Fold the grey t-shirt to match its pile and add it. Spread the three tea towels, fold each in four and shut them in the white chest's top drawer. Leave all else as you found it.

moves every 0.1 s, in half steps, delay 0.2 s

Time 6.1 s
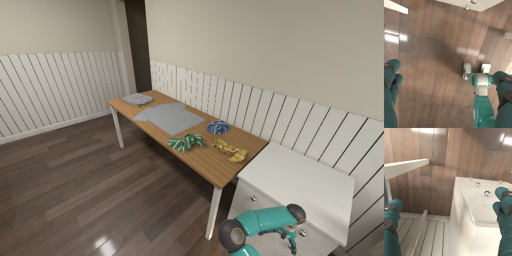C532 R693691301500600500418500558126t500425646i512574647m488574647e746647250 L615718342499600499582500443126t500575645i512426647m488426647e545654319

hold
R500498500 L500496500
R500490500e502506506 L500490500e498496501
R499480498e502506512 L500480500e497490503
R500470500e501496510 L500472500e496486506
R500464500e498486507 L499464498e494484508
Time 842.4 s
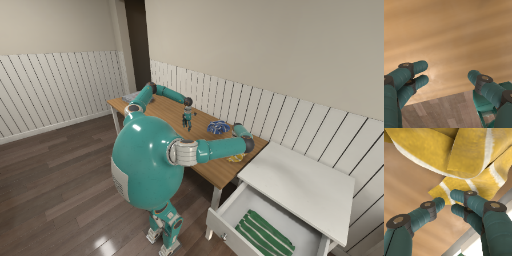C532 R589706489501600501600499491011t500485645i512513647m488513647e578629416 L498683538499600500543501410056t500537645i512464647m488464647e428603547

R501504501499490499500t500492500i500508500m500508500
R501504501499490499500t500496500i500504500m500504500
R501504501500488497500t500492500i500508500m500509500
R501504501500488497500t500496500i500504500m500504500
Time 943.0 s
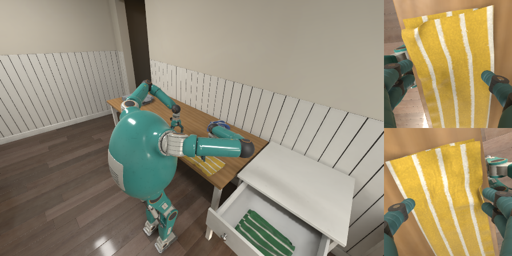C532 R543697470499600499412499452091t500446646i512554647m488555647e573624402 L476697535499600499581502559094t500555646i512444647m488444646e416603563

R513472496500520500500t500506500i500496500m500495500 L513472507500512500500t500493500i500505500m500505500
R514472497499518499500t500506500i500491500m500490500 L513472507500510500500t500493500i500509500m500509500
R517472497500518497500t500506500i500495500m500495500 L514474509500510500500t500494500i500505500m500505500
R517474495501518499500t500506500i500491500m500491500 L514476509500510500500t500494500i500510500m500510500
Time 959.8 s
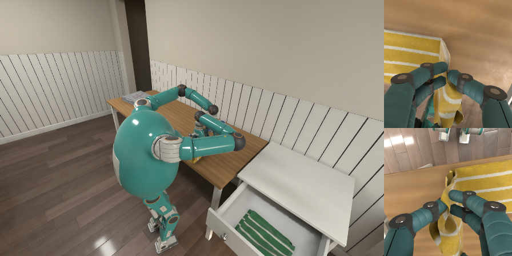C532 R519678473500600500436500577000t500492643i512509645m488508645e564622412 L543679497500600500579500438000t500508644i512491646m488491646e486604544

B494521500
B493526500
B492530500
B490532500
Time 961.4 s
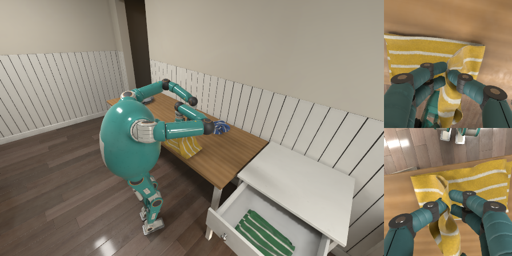C532 R483678507500600500436500577000t500492643i512509645m488508645e527622447 L507679532500600500579500438000t500508644i512491646m488491646e450604579

hold
hold
hold
hold
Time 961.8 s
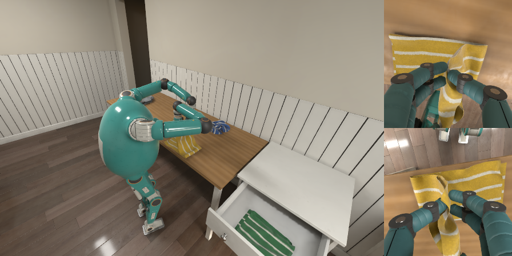C532 R481679509500600500436500577000t500492643i512509645m488508645e526622448 L505679533500600500579500438000t500508644i512491646m488491646e449604579

hold
hold
E508501
E532504
E565509
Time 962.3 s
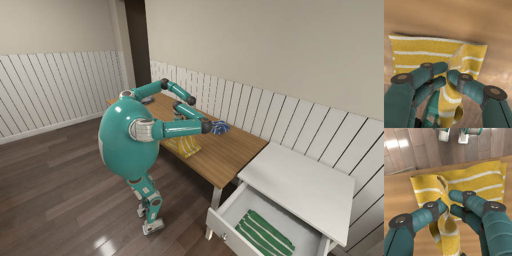C532 R481678508500600500436500577000t500492643i512509645m488508645e526622448 L505679533500600500579500438000t500508644i512491646m488491646e449604579

E595513
E612515
E608514
E585511
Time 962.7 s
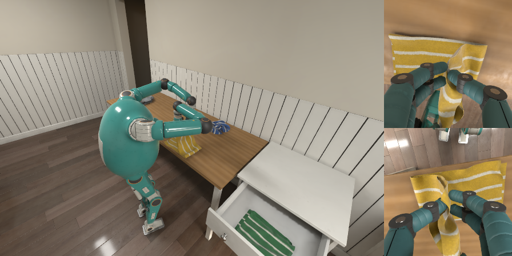C532 R481679508500600500436500577000t500492643i512509645m488508645e526622448 L505679533500600500579500438000t500508644i512491646m488491646e449604579

E551507
hold
hold
hold
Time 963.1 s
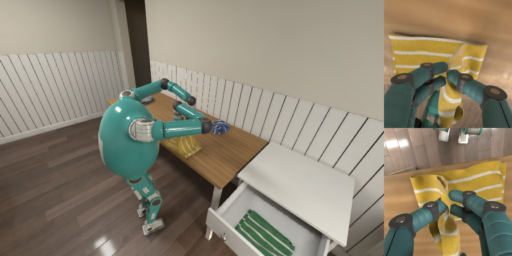C532 R481679508500600500436500577000t500492643i512509645m488508645e526622448 L505679533500600500579500438000t500508644i512491646m488491646e449604579

hold
hold
hold
R493502507499498499500 L493502507500502497500
R487506515498494496500 L485504513498506496500
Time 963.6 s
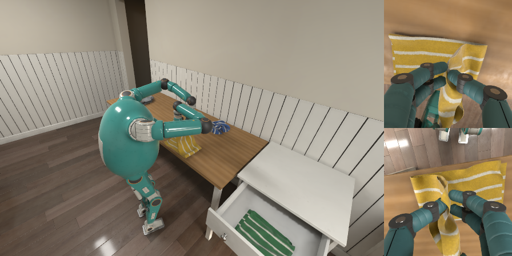C532 R481679508500600500436500577000t500492643i512509645m488508645e526622448 L505679533500600500579500438000t500508644i512491646m488491646e449604579

R480512519497490494500 L478510521497510494500
R476520524494488495500 L476518524497512494500
R473526527494488495500 L473526527497512494500
R473528527494488495500 L473530527495512493500
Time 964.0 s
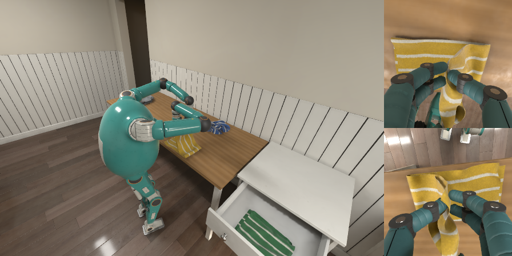C532 R477681512503600497431504573000t500492643i512509645m488508645e523623456 L501681537503600498574496433000t500508644i512491646m488491646e444605585

R473530527494486495500 L473532527495512493500
R474532528494486495500 L473532527494514495500
R474534525493486493500 L473534527494514492500
R476536524491488492500 L476534527494512489500
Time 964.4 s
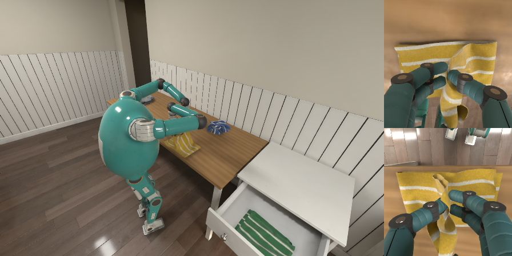C532 R472687517507600494425510566000t500492643i512509645m488508645e520625464 L496687541507600494568491428000t500508644i512491646m488491646e438607591

R476536524490488491500 L476536527492512488500
R477538522488488492500 L477538525491512489500
R480540522488488492500 L478540521491512489500
R481540521488488492500 L480542519492512488500m500508497
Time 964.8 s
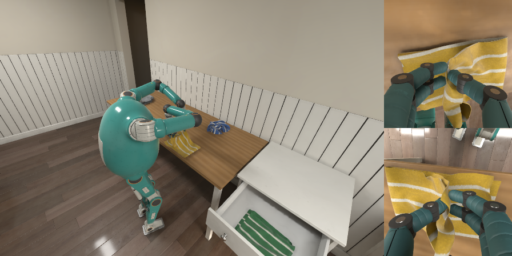C532 R467695522514598487420519558000t500492643i512509645m488508645e512628475 L491694547514598488560481422000t500509644i512491646m488491646e428612598

R480540519488490489500 L481544521491510486500
R481542518485492487500 L482542519488508484500e451524521
R485540516482492487500t500508497 L484540518488508481500
R488534513485494489500i500493498 L487536515489506482500
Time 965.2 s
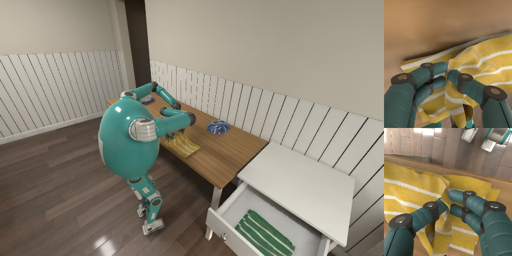C532 R463705527524594478418532548000t500492643i512509645m488508645e500633487 L486704551524595478550469419000t500509644i512492646m488491646e416620604

R492528509490496491500 L491528510491504489500
R495520506493496493500i500492497 L495520506494504492500
R497510503m500493497 Lm500508497
L499504501
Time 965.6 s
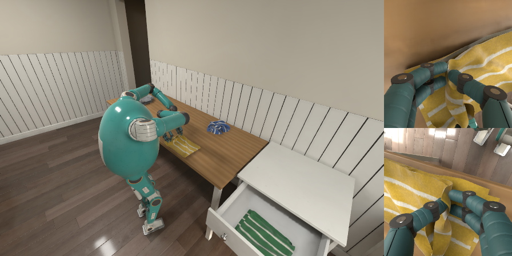C532 R461711529532590470419542541000t500492643i512509646m488508645e491636493 L484711553532590470543458420000t500509644i512492646m488491646e409624607

R500500500
hold
L500500500
hold
L501498499
R499500499 L500498497
hold
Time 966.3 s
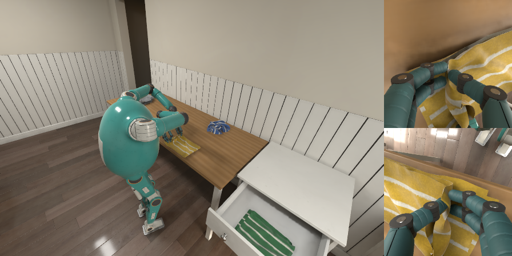C532 R461711529532590470419542541000t500492644i512509646m488508645e491637493 L484711553532590470543458420000t500509644i512492646m488492646e409624607

hold
hold
R499500501501504499500t500507497i500493497m500494498 L499502501499496501500t500492496i500507497m500507497
R497502503503508500500t500501499i500498499m500499499 L497504503499492504500t500498499i500502499m500502499
R496502504504512498500t500495502i500504501m500505501 L496504504497490506500t500504501i500496500m500496500
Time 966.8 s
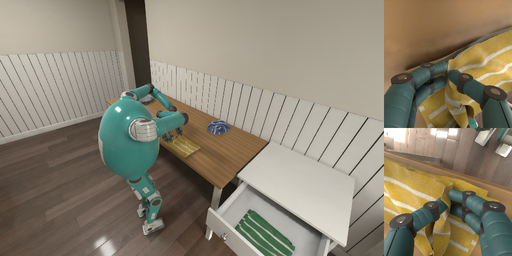C532 R460711529532590470419542541000t500492644i512509646m488508645e491637493 L484711553532590470543458420000t500509644i512492646m488492646e409625607

R496502504507514498500t500492502i500506501m500507501 L495504506498488509500t500507502i500493501m500493501
R495504506510514501500t500490502i500508501m500508501 L493504507501486511500t500510502i500491501m500491501
R495504506512512505500t500494501i500505501m500505501 L495504506502486513500t500506501i500494501m500495501
R493502505512510508500t500496500i500504500m500504500 L493502505506490514500t500504500i500496500m500496500
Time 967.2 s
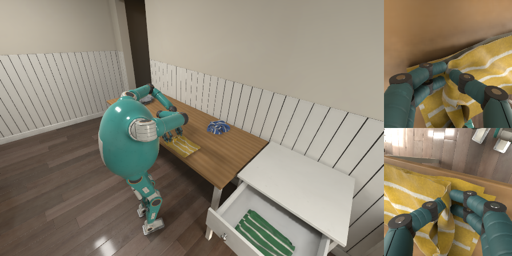C532 R459712530530591471424541550009t500487645i512513646m488513646e491638493 L483712554530591472552460425009t500513645i512487646m488487646e409625607

R493502505513508512500t500497500i500504500m500504500 L493502505511492515500t500503500i500497500m500497500
R493502507515508513500 L495502506512492514500
R495502506516508512500t500497500i500503500m500503500 L493502507513492515500t500503500i500497500m500497500
R493500507515508511500 L492500506512494516500
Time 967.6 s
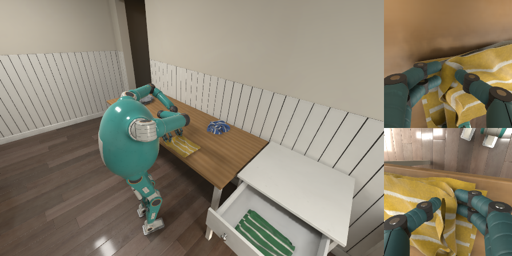C532 R458712531523595477425532558019t500481646i512517647m488517646e494638491 L481712555523595478560468427019t500519646i512482646m488482647e412624606

R493500507513508512500t500497500i500503500m500503500 L492500506512494516500t500502500i500497500m500497500
R493502507515506513500t500498500i500502500m500502500e522504482 L492502506511492515500i500498500
R490504508516506512500t500498500i500502500m500502500 L493502507512492514500t500502500i500498500m500498500
R492502509513506512500 L492502509512494514500
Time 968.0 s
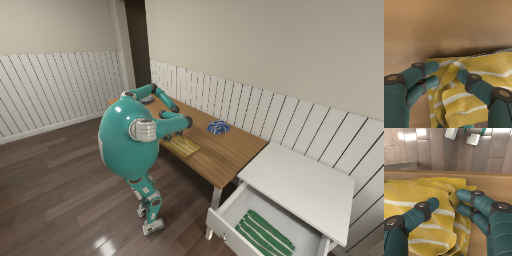C532 R456713533512599487427517566026t500478646i512521647m488521646e500640485 L479713557512599489568484428026t500522646i512479647m488479647e418622604

R491502510510504509500i500501500m500501500 L491500510510496512500
R488502510509502508500 L488504510509498511500e514490494
R486504512509500508500 L486504512508500510500
R487504515509500508500 L487502515507500507500
